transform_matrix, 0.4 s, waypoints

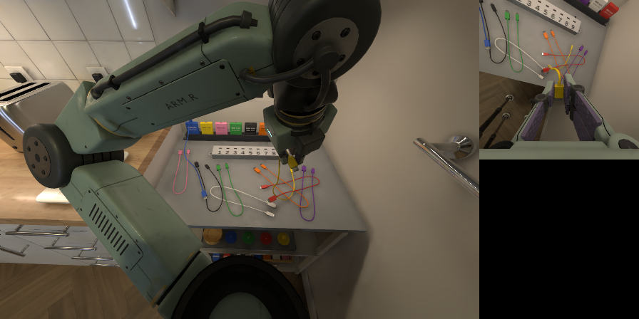R 491 -106 293, 36 -20 -91, 25 -92 30, 16. Base. Head 1 45. Camera 237 1 529, 71 1 -70, 1 -100 0
matrix: 0.899 0.248 0.360 0.491 0.336 -0.920 -0.204 -0.106 0.280 0.304 -0.911 0.293; gripper: 0.016
base: 0.000 0.000 0.000
head: 0.010 0.777

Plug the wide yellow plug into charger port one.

matrix: 0.838 -0.334 0.432 0.489 -0.246 -0.937 -0.247 -0.128 0.487 0.101 -0.867 0.375; gripper: 0.000
head: 0.008 0.778
